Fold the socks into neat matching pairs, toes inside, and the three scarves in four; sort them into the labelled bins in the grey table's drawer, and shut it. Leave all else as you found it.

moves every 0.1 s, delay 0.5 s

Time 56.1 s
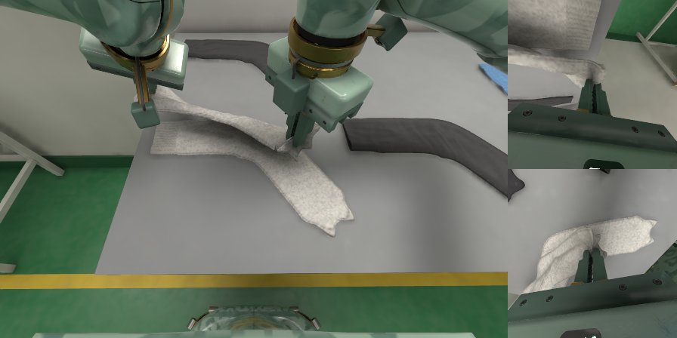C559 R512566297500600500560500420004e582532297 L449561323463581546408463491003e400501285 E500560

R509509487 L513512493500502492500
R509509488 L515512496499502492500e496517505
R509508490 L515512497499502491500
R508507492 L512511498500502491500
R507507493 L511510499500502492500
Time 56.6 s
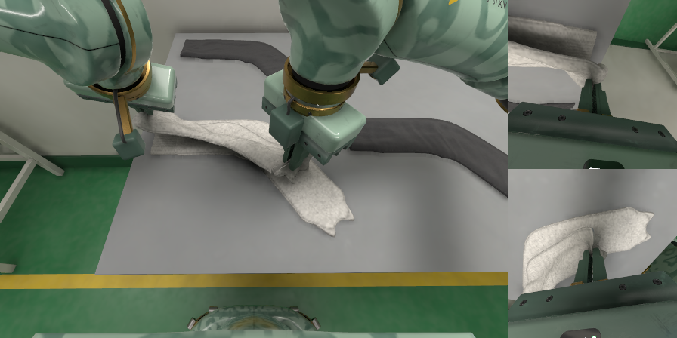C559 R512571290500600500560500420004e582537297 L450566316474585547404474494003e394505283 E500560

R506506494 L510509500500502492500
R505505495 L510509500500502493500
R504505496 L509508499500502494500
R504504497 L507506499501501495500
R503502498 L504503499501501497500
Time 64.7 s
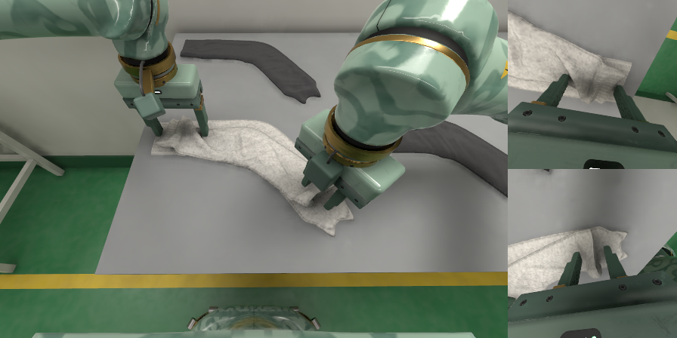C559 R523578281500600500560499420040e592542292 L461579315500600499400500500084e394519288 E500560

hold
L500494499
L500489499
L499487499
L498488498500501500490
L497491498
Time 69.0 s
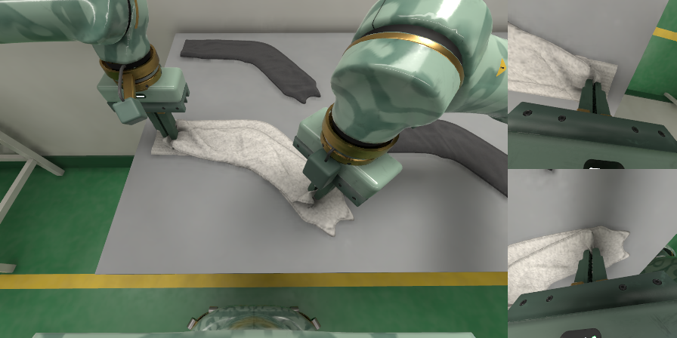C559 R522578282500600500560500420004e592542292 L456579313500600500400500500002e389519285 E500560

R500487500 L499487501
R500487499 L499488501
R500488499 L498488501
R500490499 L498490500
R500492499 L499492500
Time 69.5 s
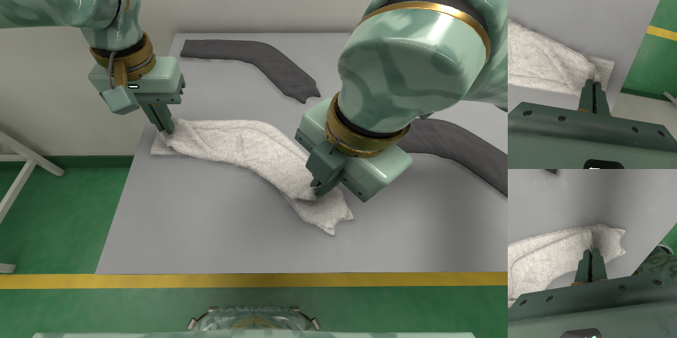C559 R522573282500600500560500420004e591539293 L455574313500600500400500501002e389516284 E500560

R500495500 L500495500
R500498500
hold
hold
hold
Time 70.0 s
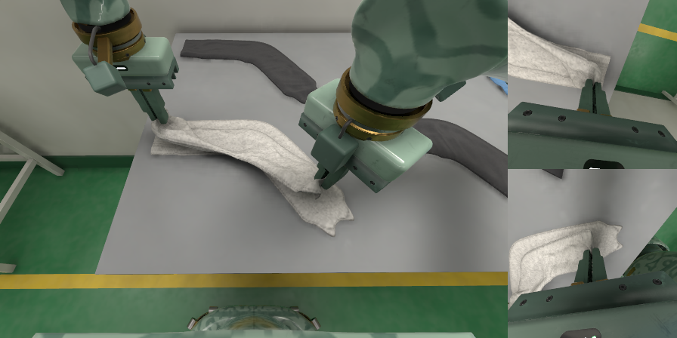C559 R522567282500600500560500420004e590535294 L454568314500600500400500500002e389513283 E500560

hold
R500495500 L501493500
R500489502 L502487500
R500486503 L504484501
R501486504 L505484502
R501485506 L505484503
R501486508 L505484504
R501488509 L507486505
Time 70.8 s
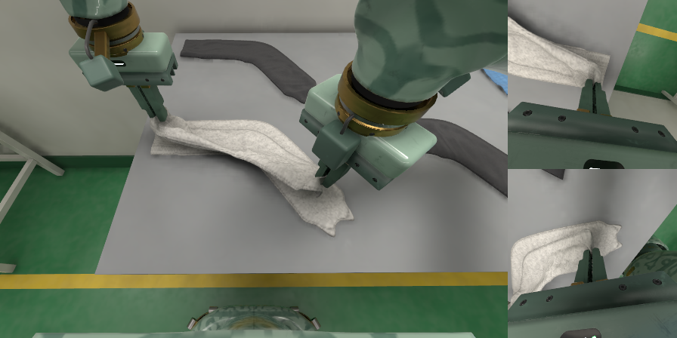C559 R522565282500600500560499420004e590533294 L454566314500600500400500500002e390511282 E500560

R502491510 L508489507
R505492514501500501500 L508492511
R507494518 L509494516
R510495520 L511495519
R511496520 L510496521
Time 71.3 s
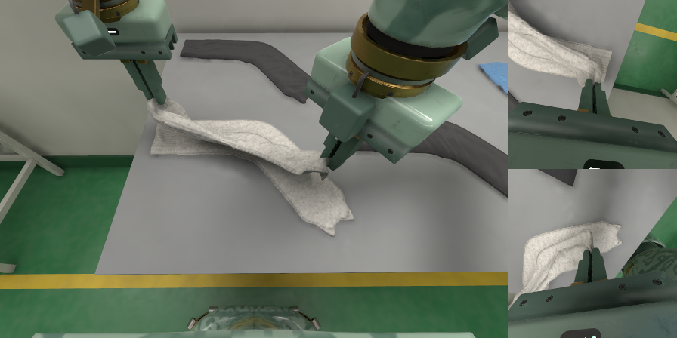C559 R522557286501600500560499420004e591527293 L457557316500600500400500500002e394506283 E500560

R511498518 L509498519
R508501515 L507502515
R506509510 L505509511
R504516506 L504516507
R501517502 L502517502
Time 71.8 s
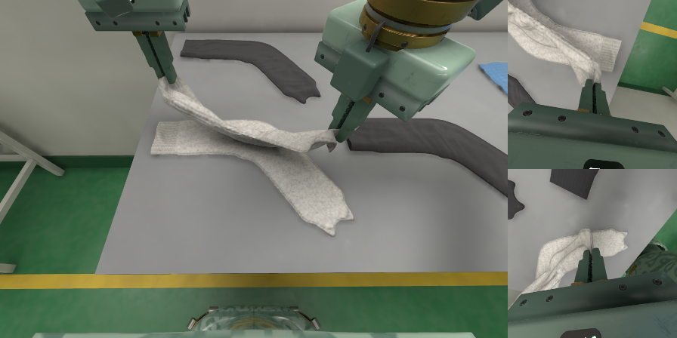C559 R526554295500600500560500420004e596523290 L462554324500600499400500500002e402505288 E500560

R498515497 L499514496
R496512492 L496512492
R496511490 L495511490
R495509489 L495509489
R495507489 L494507490e490507497
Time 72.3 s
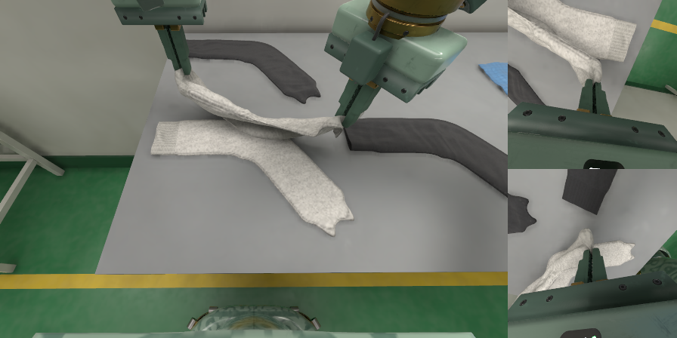C559 R530559302500600500560500420004e598526289 L466559331500600499400500500002e406509291 E500560

R497503493 L496503493
hold
R500500499
hold
L500500499
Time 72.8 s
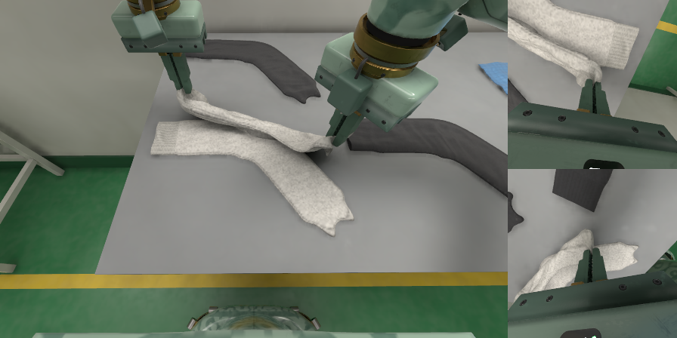C559 R528565297500600500560500420004e597531290 L463565327500600500400500500002e401512290 E500560

hold
hold
hold
hold
hold
R500493501 L501494501
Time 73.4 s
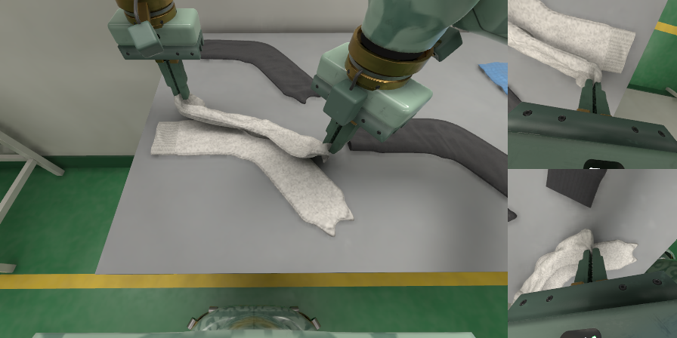C559 R527566296500600500560500420004e597531290 L463566326500600500400500500002e400513290 E500560

R501488502 L502488502
R502486502 L502485502
R502485503 L502485504
R502484505 L503485505
R503485506 L503485506
R504487507 L504486506
R504488508 L504489507
R504492509 L505492509
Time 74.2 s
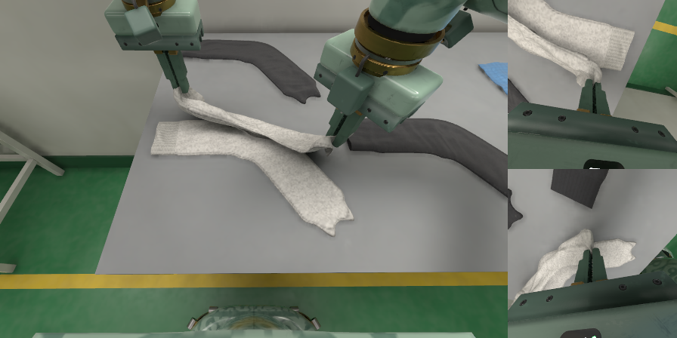C559 R528561297500600500560500420004e597527290 L464561327500600500400500500002e402509290 E500560

R505496510 L506495510
R508498514 L508498514
R510498518 L509499518
R511499521 L511500520
R510500520 L511500520
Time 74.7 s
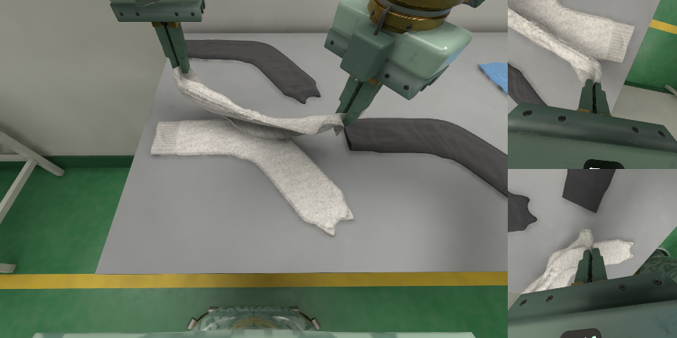C559 R530554302500600500560500420004e598522289 L466554331500600499400500500002e407506291 E500560

R508500516 L508500516
R506501511 L505501510
R502509503 L502509503
R499518498 L500518498
R498518494 L498519495
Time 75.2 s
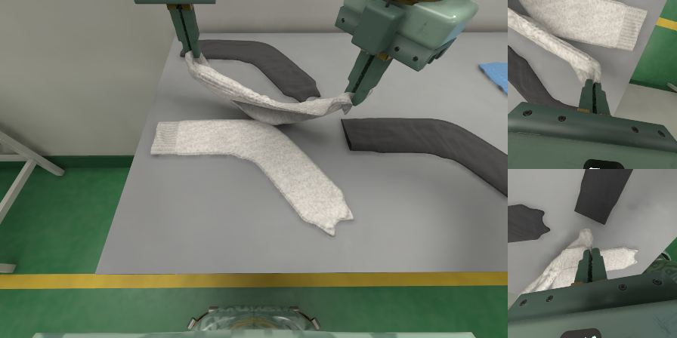C559 R534554311500600499560500420004e600521287 L470554340500600499400500500002e417507295 E500560

R497514491 L498514491
R497509485 L497510485
R497506480 L497508481
R497505476 L497506478
R497504474 L498505476
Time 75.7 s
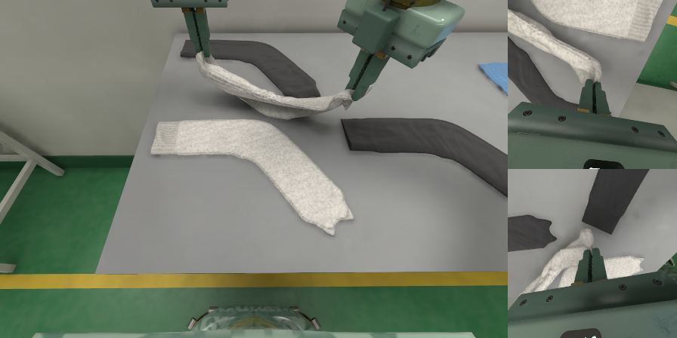C559 R536559314500600500560500420004e601524287 L472559344500600500400500500002e418511296 E500560

R497503474e501509500 L498505477
R497503475 L497505478
R497503475 L498504479
R498502474 L498503479
R499502474 L498503480
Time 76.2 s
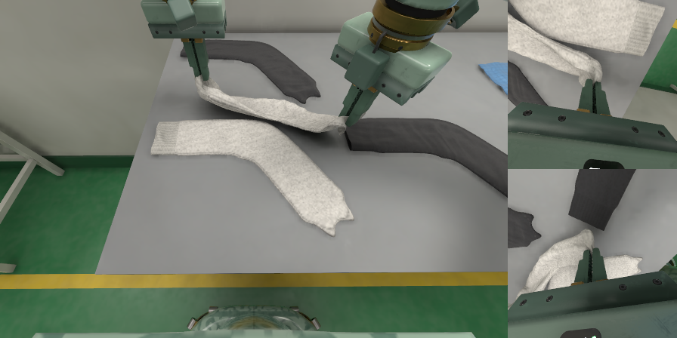C559 R534564305500600500560500420004e603528286 L471565335500600500400500500002e410512294 E500560

R499502475 L498503481
R498502478 L498503483
R497503482 L498503484
R496504488 L497504486
R495505492 L495506488
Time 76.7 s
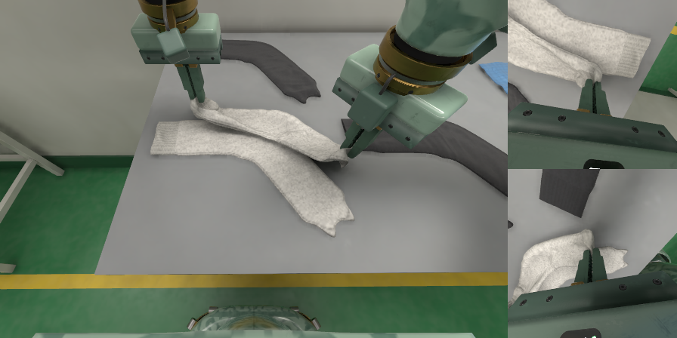C559 R533565291500600501560501420004e603532286 L470567323500600500400500500002e404511291 E500560

R492507495 L490508490
R489510497 L487509491
R487511498 L486509494
R487511499500500500500 L487508496
R489510500 L488507498
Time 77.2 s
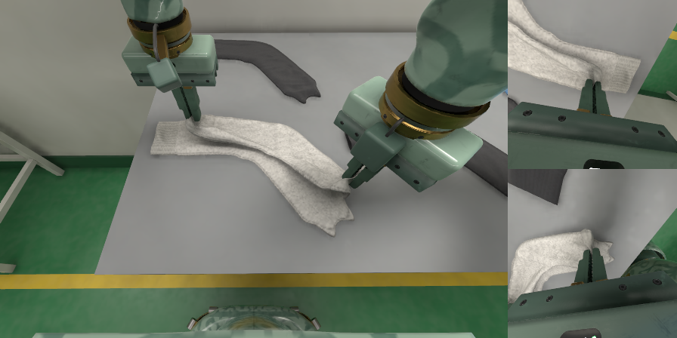C559 R532567281500600500560501420004e601535288 L468570314500600500400500500002e400512289 E500560

R490509501 L489507500e493509497
R491508503500500500500 L491506500e493509497
R492507504 L492505501
R493507504 L493504502
R494506504 L494503503
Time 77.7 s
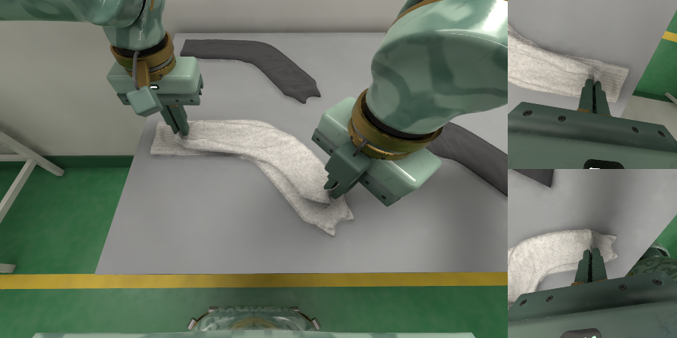C559 R525573280500600500560500420004e594539291 L461575311500600500400500500002e393515286 E500560

R496503503 L496502502
hold
hold
hold
hold
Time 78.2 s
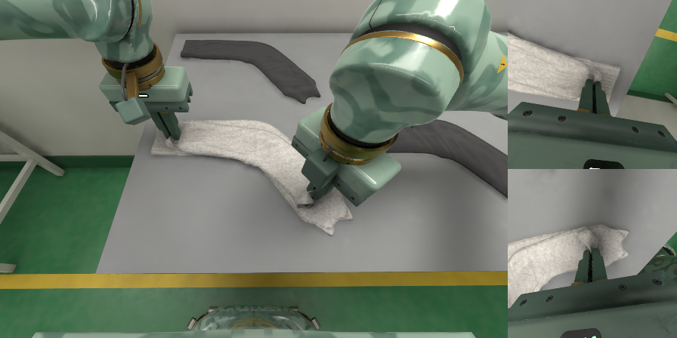C559 R521578282500600500560500420004e591541293 L457578312500600500400500500002e390519285 E500560

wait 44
R499498501
R497495503
R496494504
R496495504
R496497505
R495499506
R495500507
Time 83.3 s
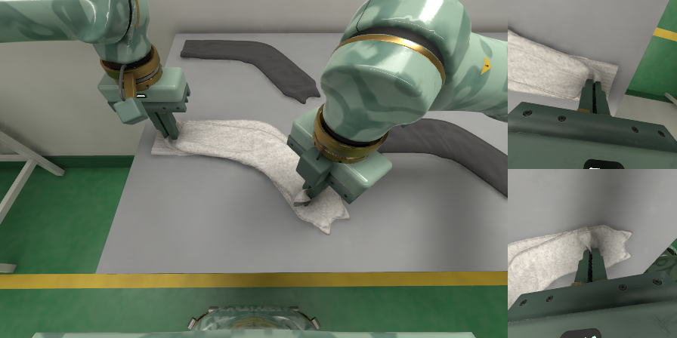C559 R520578283500600500561500420004e590541293 L456579312500600500400500500002e390519285 E500560

R494500508
R494499508
R494499508
R493500508
R493500508
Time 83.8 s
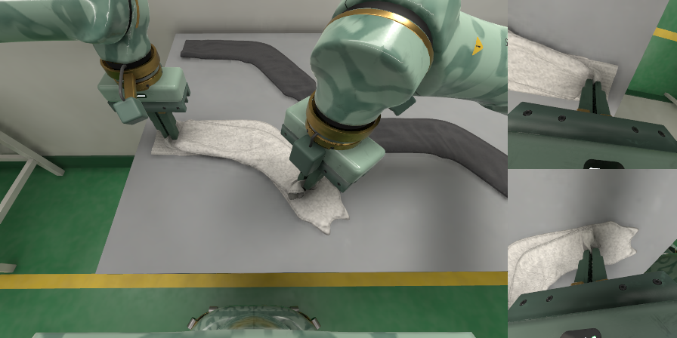C559 R517576286500600500560500420004e588539294 L456579312500600500400500500002e390519285 E500560

R494500508
R495500507
R495499506
R495499505
hold
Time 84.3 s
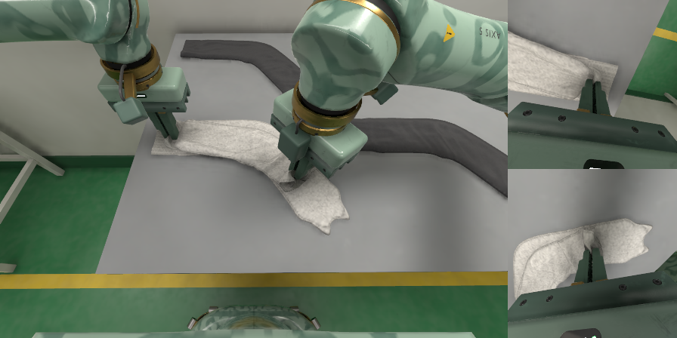C559 R514577291500600500561500420004e584538296 L456579312500600500400500500002e390519285 E500560

hold
hold
R500500500
L500500499
L500501499
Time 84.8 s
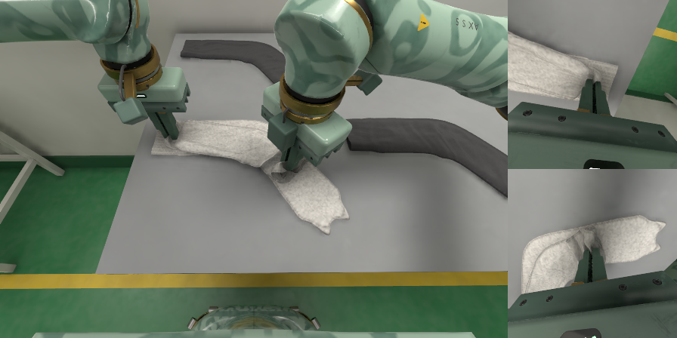C559 R511577295500600500561500420004e582538297 L456579312500600500400500500002e390519285 E500560

hold
L500500499500500500510
L498500499
L496500500500500500510
L496500500
L496499500500499500507
L495500499
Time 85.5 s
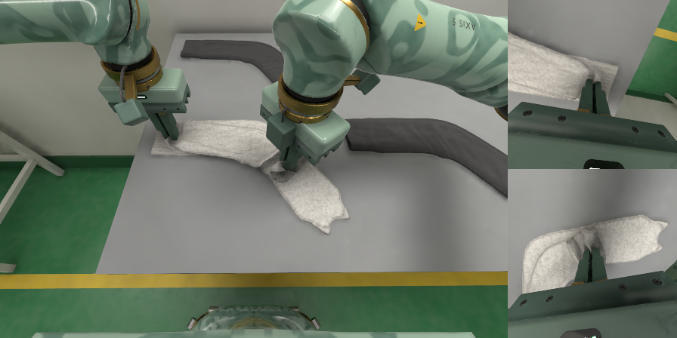C559 R511577295500600500561500420004e582538297 L456579312500600500400500500007e390519285 E500560

L495501499500500501508
L496501500
L496501500501500500507
L496501499
L496501499500500500500
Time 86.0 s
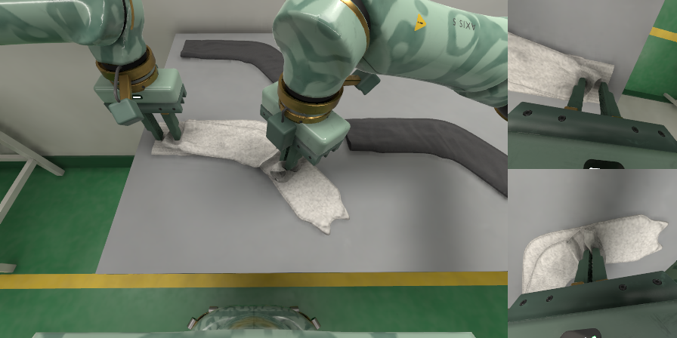C559 R511577295500600500560500420004e582538297 L454579312500600499400500500024e388520283 E500560

hold
hold
R501495498 L499498500
R503491496 L499495500
R503489495 L500492499
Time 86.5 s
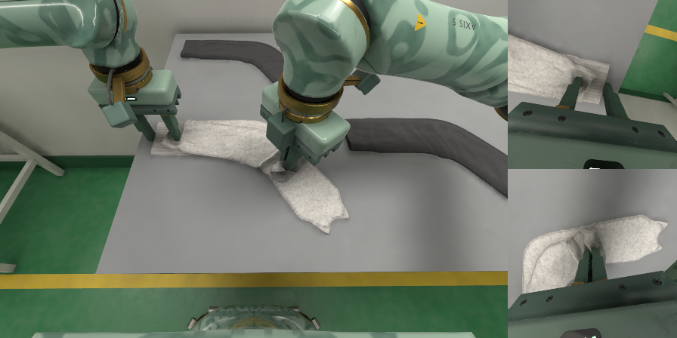C559 R511577295500600500560500420004e582538297 L452580312500600500400500500040e386520282 E500560

R503489494 L500490499
R504488494 L499490499
R504487495 L499489500
R503486495 L499488500
R503486495 L498488499
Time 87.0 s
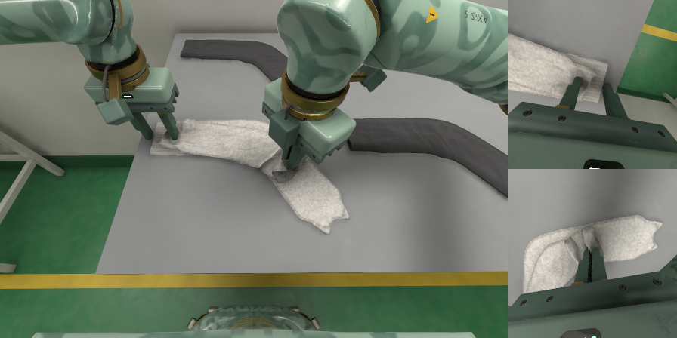C559 R512574294500600500560500420004e583536296 L451578312500600500400500500039e386519282 E500560

R503485495 L496487499
R503485495 L495486500
R503484495e500494500 L491483500
R502483496 L487483499
R501486497 L487486499
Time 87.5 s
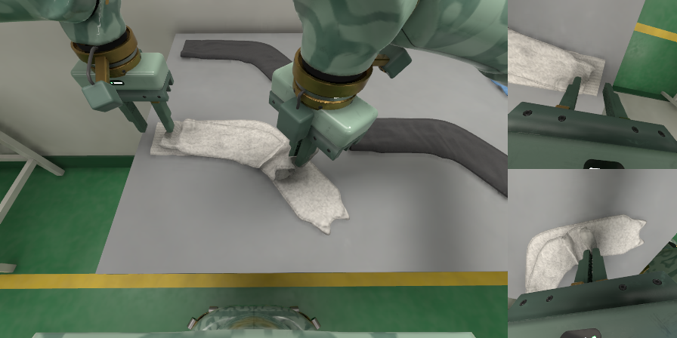C559 R514567291500600500560500420004e584532296 L451572312500600500400500500039e386516281 E500560

R500490498500499500500 L490490499
R498496503500496500500 L495494500
R493500507500493500500
R488503512500491501500
R485505515500491501500 L500500499
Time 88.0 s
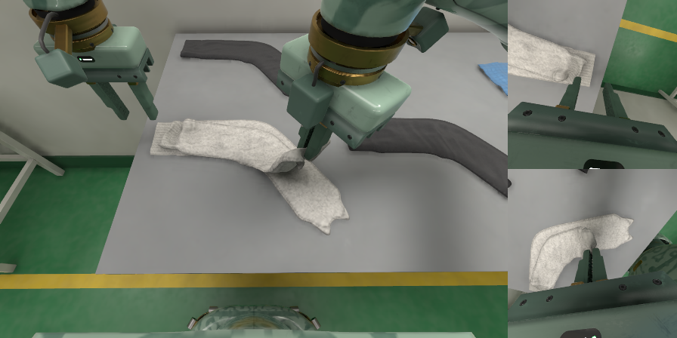C559 R515558289500600500560500420004e584527296 L446564312500600500400500500039e383512277 E500560

R484506516501491500500
R484506515501492500500
R486507511501493501500
R488508509501494501500
R489508507500494501500
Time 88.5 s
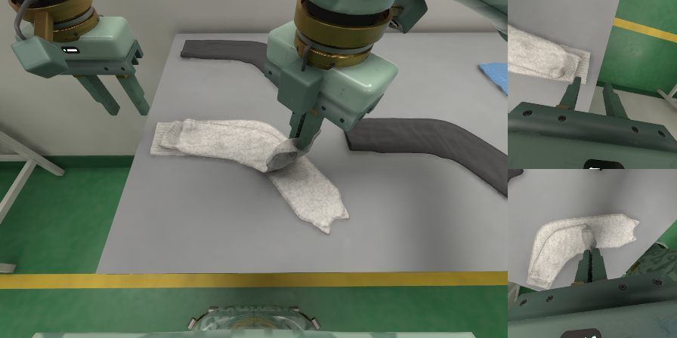C559 R511559294500600499570499429004e580526297 L444563312500600500400500500039e382511276 E500560

R489509506500495500500
R490511506501496500500
R491511505501496500500
R491511504500496500500
R491511503500496501500
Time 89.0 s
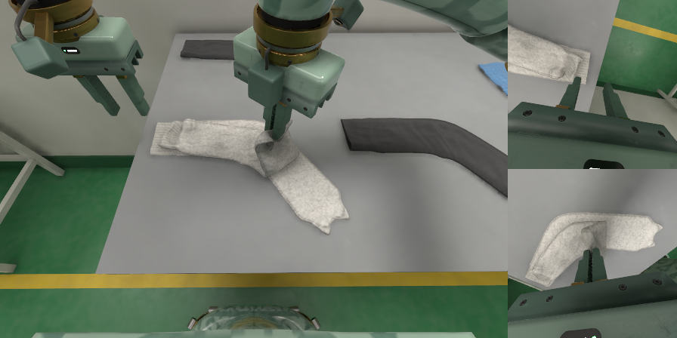C559 R503563301500600499579500439004e574526299 L444563312500600500400500500039e382511276 E500560

R493511503500496501500
R494510502500497500500
R494509501501497500500
R495508501501497500500
R497504500
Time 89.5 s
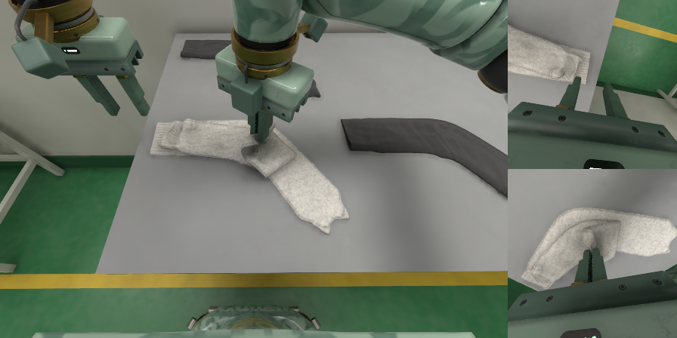C559 R498570304500600500584500445004e570529300 L444563312500600500400500500039e382511276 E500560

hold
hold
hold
R499501500500500500510
R497503501500500500514
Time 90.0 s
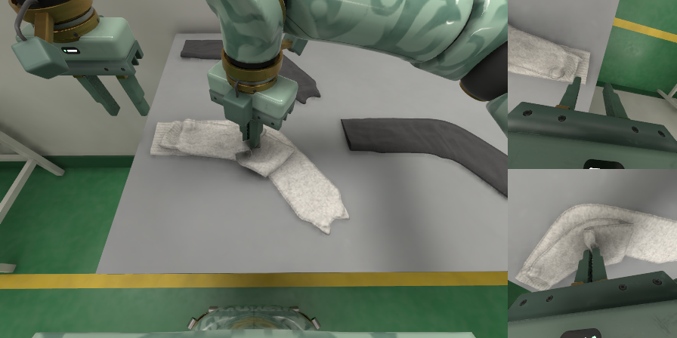C559 R495574305500600500586500449004e567532300 L444563312500600500400500500039e382511276 E500560

R497503502
R497503502500500500507
R497503501
R496502502
R493501504
R490500505
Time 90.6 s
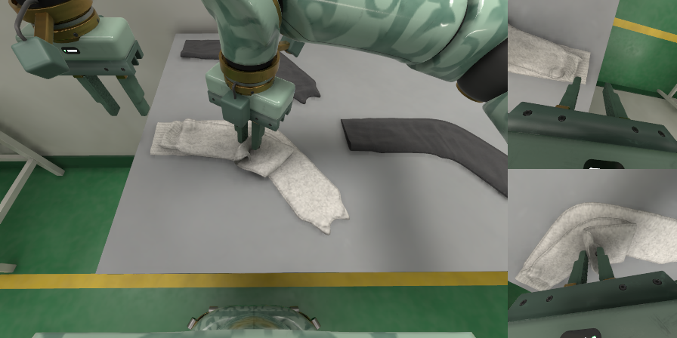C559 R494575305500600500586500449018e566532301 L444563312500600500400500500039e382511276 E500560

R488499506
R488499506
R489499506
R489499506
R488500506500500501500
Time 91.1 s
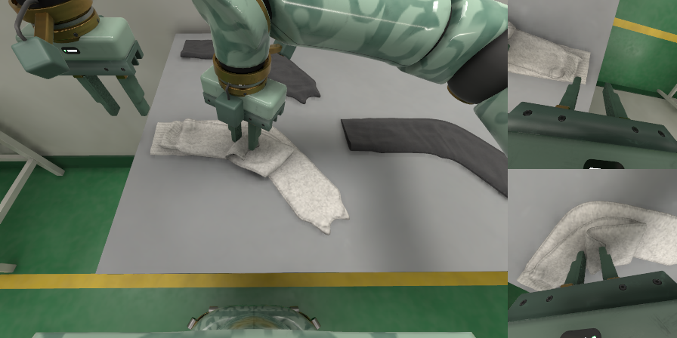C559 R491577307500600500586500449025e563533301 L444563312500600500400500500039e382511276 E500560

R488500506
R489499506
R490499505
R494499503
R498499501
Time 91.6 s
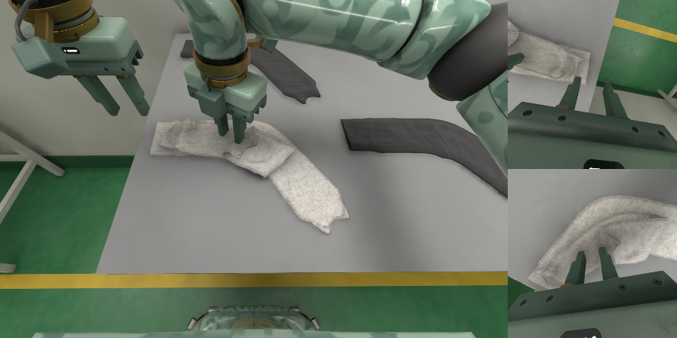C559 R485577310500600500586500449025e556532301 L444563312500600500400500500039e382511276 E500560

hold
hold
R500491499
R500482499
R500479499
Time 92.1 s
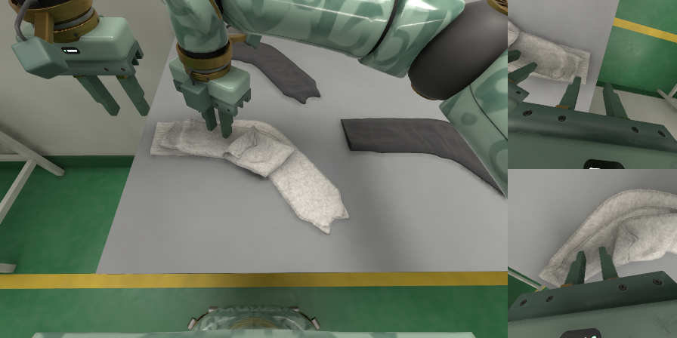C559 R480577313500600500586500449025e552531301 L444563312500600500400500500039e382511276 E500560

R500482499
R502487499500501500500
R505492497500503500504
R511495493500505500500
R517495490500505500500
